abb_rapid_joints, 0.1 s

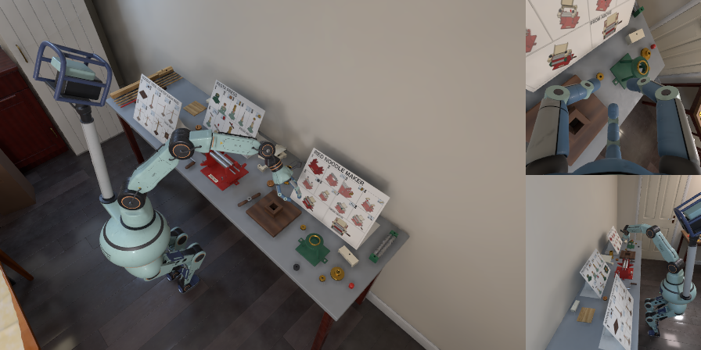R joints 38 33 66 -31 47 133, 482 -527 196, 9 -66 -75, -90 -37 22, 44, tips 0 -30 147, 26 15 147, -26 15 147. Torso joints 196. Base. Camera -232 -1102 1396, 44 48 -76, 73 -69 -2
MoveAbsJ [38.4,32.6,66.1,-31.4,46.9,133.4], vmax, fine, tool0;
g_MoveTo 44.4;
Set_thumb [0.0,-30.1,146.8];
Set_index [26.1,15.4,146.7];
Set_middle [-26.1,14.9,146.7];
Set_torso [195.7];
Set_base [0.0,0.0,0.0];

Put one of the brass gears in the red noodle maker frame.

MoveAbsJ [38.3,32.5,66.2,-31.5,46.9,133.5], vmax, fine, tool0;
g_MoveTo 44.5;
Set_index [26.8,15.1,147.0];
Set_middle [-26.1,14.9,146.8];
Set_base [-2.7,-16.5,0.0];
